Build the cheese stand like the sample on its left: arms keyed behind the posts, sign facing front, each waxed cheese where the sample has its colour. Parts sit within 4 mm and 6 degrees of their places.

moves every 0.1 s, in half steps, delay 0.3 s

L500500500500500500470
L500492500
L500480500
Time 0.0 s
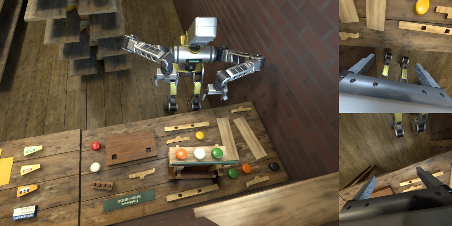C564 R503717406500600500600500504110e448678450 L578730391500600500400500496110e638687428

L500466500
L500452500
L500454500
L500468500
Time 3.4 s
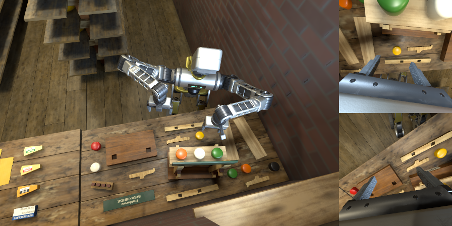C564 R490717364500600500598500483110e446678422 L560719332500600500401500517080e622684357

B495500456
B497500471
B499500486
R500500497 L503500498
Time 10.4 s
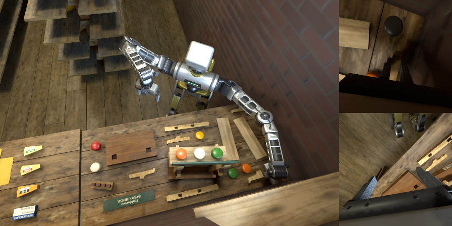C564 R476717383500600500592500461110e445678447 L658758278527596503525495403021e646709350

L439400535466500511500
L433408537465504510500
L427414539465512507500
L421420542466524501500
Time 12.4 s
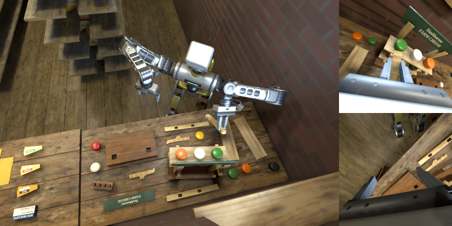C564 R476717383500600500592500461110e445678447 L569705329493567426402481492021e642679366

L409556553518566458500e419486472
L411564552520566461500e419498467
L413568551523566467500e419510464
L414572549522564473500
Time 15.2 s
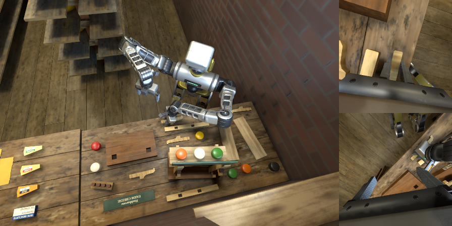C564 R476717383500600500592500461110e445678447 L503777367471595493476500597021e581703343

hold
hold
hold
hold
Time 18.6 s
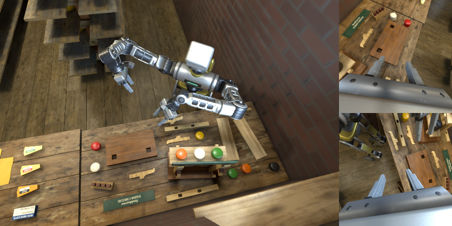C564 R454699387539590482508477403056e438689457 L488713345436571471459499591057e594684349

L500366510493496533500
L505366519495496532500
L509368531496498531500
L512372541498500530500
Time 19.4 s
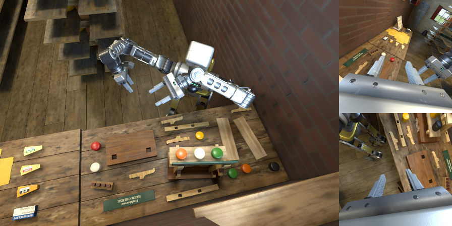C564 R454699387538591482509477403056e438688457 L488656351413533463457485589057e598671360

L488434543499500506500
L485458532
L490476523
L497488510
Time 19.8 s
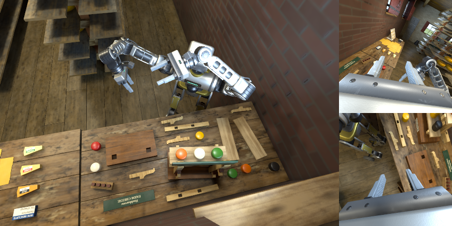C564 R454699387538591482509477403056e438688457 L488635363409522464460481590057e594665369

hold
hold
hold
L500502500 B500500501
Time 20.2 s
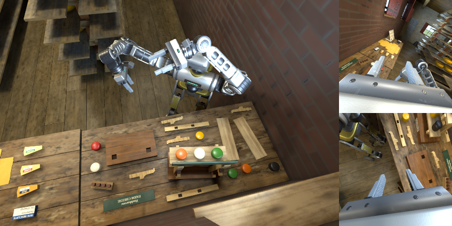C564 R454699387538591482509477403056e438688457 L487630367409522464459481589057e591663372

B500500505
B500500511
B500500517
B500500523
R502498499 L502500499 B500500529
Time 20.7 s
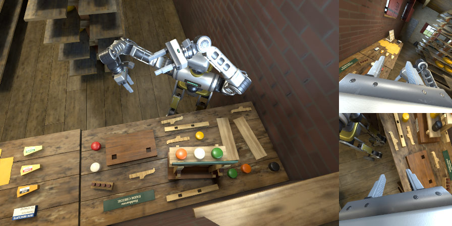C564 R454699386539591483510477403056e438688455 L487631366410522463459481589057e592663372

B500500534
R502500499 B500500539
B500500544
B500500550
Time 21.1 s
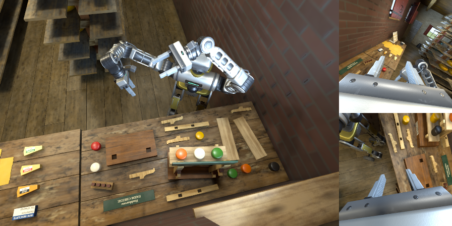C564 R459698379540591485517477404056e437688445 L493631361413522456452481586057e598663375

B500500555
B500500559
B500500563
R502500499 B501500567
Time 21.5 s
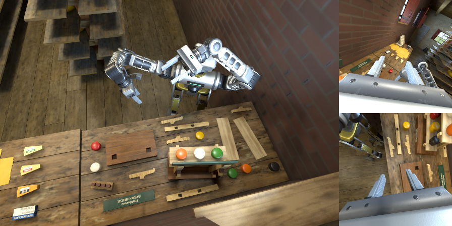C564 R470698364542591492532477408056e438688428 L507631352421522443439481577057e607663382

L502500499 B501500570
B500500574
B500500577
B500500580
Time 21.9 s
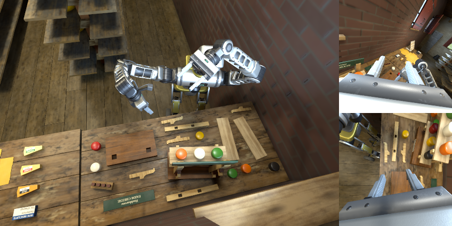C564 R488699348542591500549477416056e443688404 L526631343433522429425481564057e618663392

B500500582
B500500584
B500500585
B500500586
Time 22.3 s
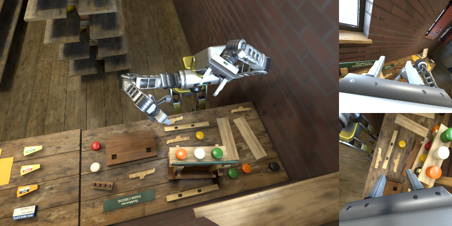C564 R508699335541591509565477428056e455688378 L546631339449522417414481547057e628663408

B500500587
B500500588
B500500588
B501500587
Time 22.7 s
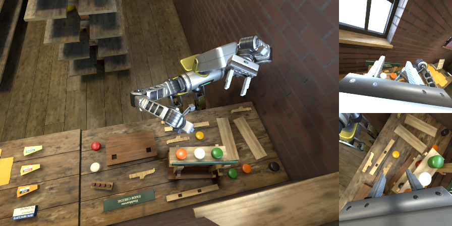C564 R537699326538591519581477447056e475688354 L573631339472522406405481524057e635663427

B501500586
B500500585
B500500584
B500500582
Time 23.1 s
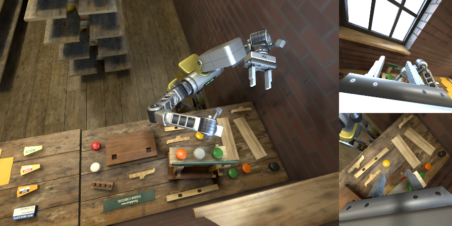C564 R571699325531591529593477472056e500688336 L602631348500522402402481496057e636663447

B500500579
B500500576
B500500573
B500500570
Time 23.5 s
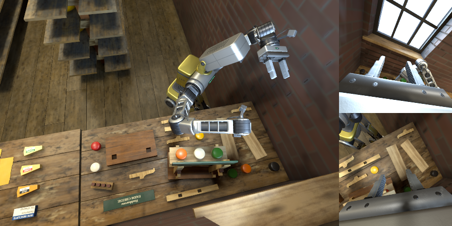C564 R596699331524591535597477493056e528688325 L621631359521522405405481475057e633663466

B500500566
B500500562
B500500557
B500500553
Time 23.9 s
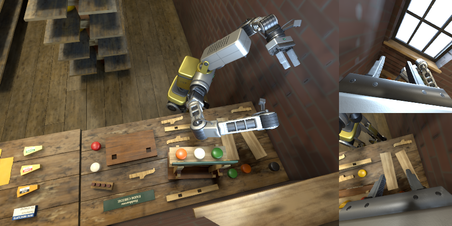C564 R619699341516591539596477514056e553688321 L638631375541522411413481455057e626663481

R499500498 B500500548
B500500543
L499500498 B501500538
B501500533
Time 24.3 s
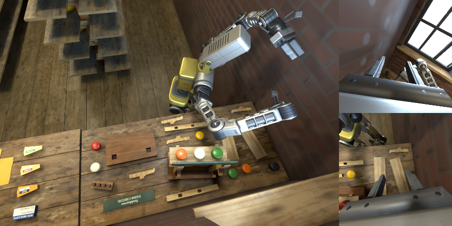C564 R635699353509591541593477530056e572688322 L648631389555522420421481441057e619663491

B500500527
B500500521
B500500515
R499500498 L500500497 B500500510
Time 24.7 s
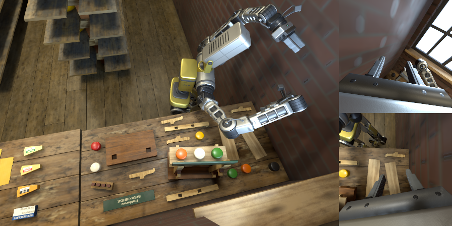C564 R645699362504591542589477540056e585688324 L653631399564522426428481433057e614663497

hold
B496500501
B489500500
B480500501
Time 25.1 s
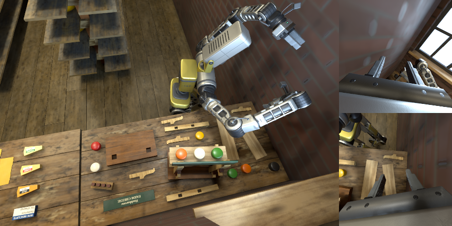C564 R647698365503591542587477543056e588688325 L655631403567522429431481430057e612663498

B472500502
B464500503
B457500504
B451500504
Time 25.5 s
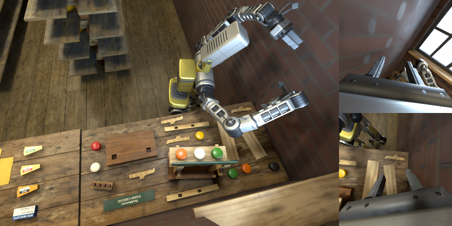C564 R642699365502591542587477543056e581688325 L649631403567522429431481430057e605663499

B445500505
B440499505
B436499505
B433500505
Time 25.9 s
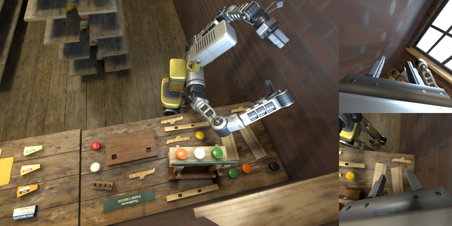C564 R624699367502591542587477544056e562688326 L630631404568522430432481429057e584663500

B430500506
B428500506
B427499506
B428499506
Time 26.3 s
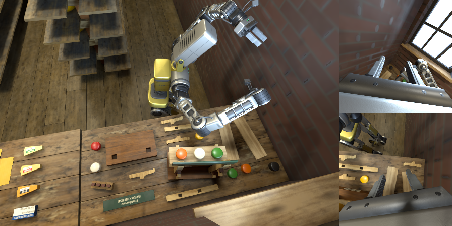C564 R597699368501591542586477546056e536688326 L603631406569522431433481428057e554663501

B429499506
B431500506
B434500505
B438500505
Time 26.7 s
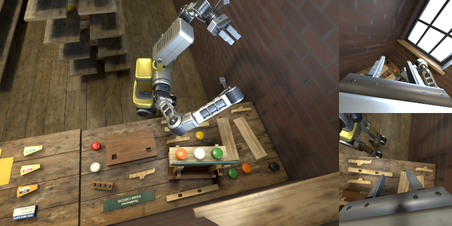C564 R567698369501591542585477547056e507688326 L573631407570522432434481427057e522663501

B442500504
B448500504
B454500504
B461500504
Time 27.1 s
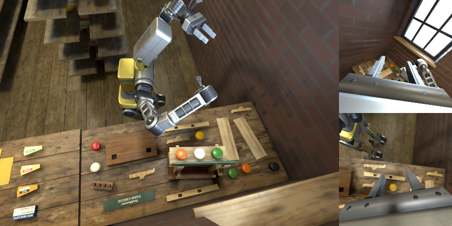C564 R541698370500591542584477549056e481688326 L545631408571522433436481426057e494663501

B469500503
B477500502
B484500501
B492500500
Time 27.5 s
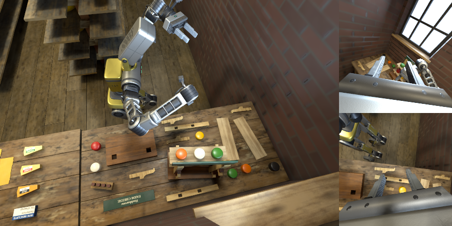C564 R523698371500591542584477550056e465688326 L527630409572522434437481425057e476663501

B500500496
B506500488
B511500477
R499500498 L499500498 B515499465
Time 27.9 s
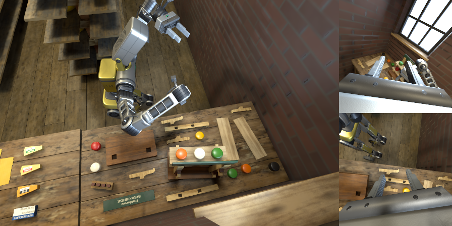C564 R517698370500591542584477550056e461688326 L521630408572522434437481425057e472663500

B520499455
R500500497 B524499445
B528498437
B531498431
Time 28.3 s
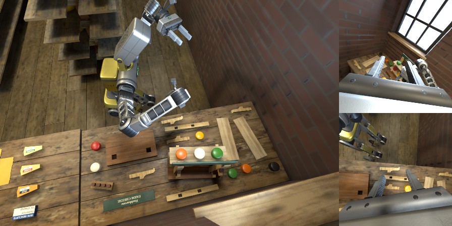C564 R516698363503591542587477543056e456688322 L524630401566522428431481430057e484663495

R499502498 L499500496 B534498426
B535498422
R499500498 B536497420
B536497419
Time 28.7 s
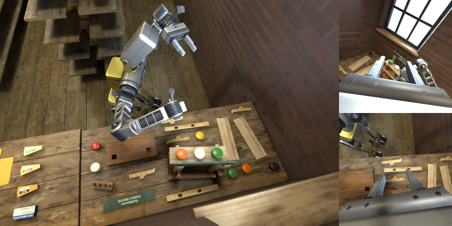C564 R512698346511591541594477526056e445689317 L527631382552522417419481444057e507663481

B535497421
B534497424
B532498428
L500500500 B530498434
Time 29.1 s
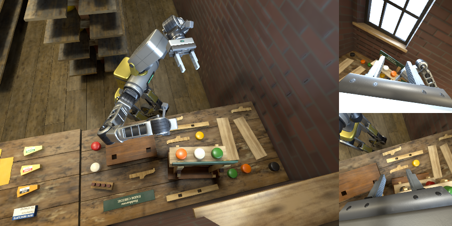C564 R503698326520591537597477503056e430689314 L525631357531522407408481465057e529663459

R501500502 B526499442
B522499451
B517499461
L501500502 B513500471
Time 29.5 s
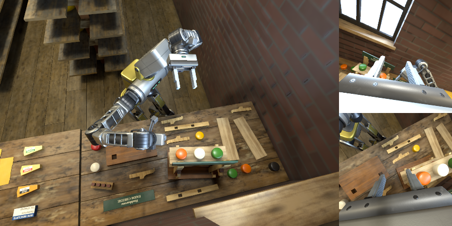C564 R491698311528591532596477482056e418689315 L519631337511522403403481485057e544663437

L501500502 B508500482
R504500502
hold
hold
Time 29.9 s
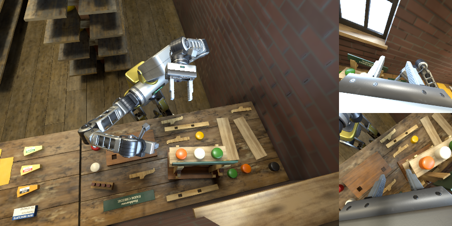C564 R484699305531590529593477472056e413689316 L514631327500522402402481496057e549663426

L501500502
hold
hold
R502502499
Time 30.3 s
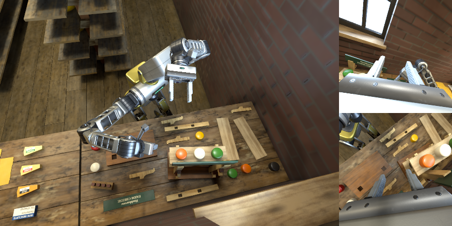C564 R484699305531591529593477472056e413688316 L514631327500522402402481496057e549663426

R503508490502504499500
R507520477502510499500
R512540457503518498500
R516560442506526495500
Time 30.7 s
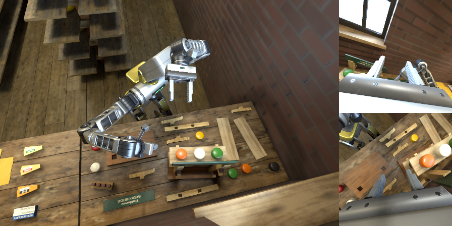C564 R484699304531590529593477471056e413689316 L515631327500522402402481496057e549663426

R519578430509536493500
R518588422511542491500
R518590420514546492500
R514590418517548489500
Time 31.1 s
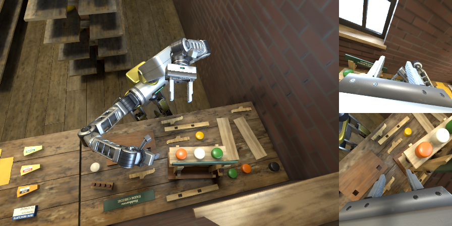C564 R487711293540588526585476453056e411695313 L515631327500522402402481496057e549663426

R510590419519550488500e487554487
R504590418521548488500e491550489
R500588419521546488500
R494586418523544490500
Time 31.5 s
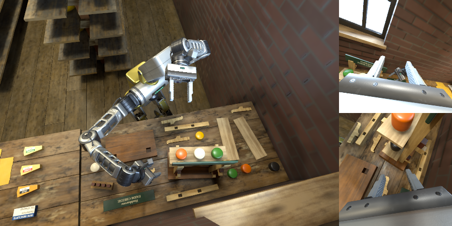C564 R490730275554582521562478425056e408706310 L515631327500522402402481496057e549663426

R486580424522538493500
R483572432520530497500
R482558445516522500500
R485542458511516501500
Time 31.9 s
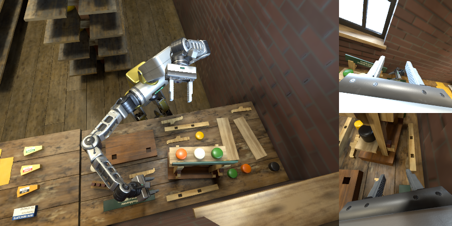C564 R489749258565574515534490406056e409713307 L514631327500522402402481496057e549663426

R497526474508510501500
R509514488506506501500
hold
R503500500500502500500
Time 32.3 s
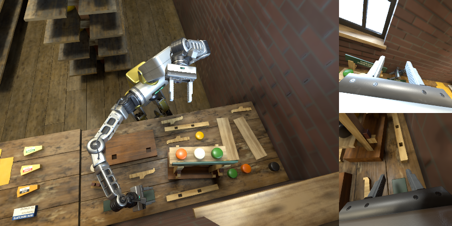C564 R486759249567573514522499402056e415715305 L514631327500522402402481496057e549663426

hold
hold
R512502499
R526506495
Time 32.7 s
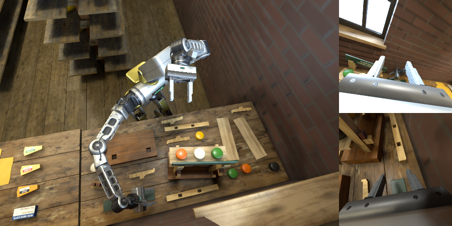C564 R487759249567573514520500402056e416715304 L514631327500522402402481496057e549663426

R545512493
R559516492
R568516493
R568516493
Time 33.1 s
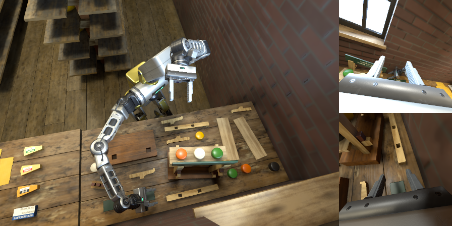C564 R492760248567573514520500402056e420715303 L514631327500522402402481496057e549663426

R566514497
R566514499
R568510503
R566510507498500501500
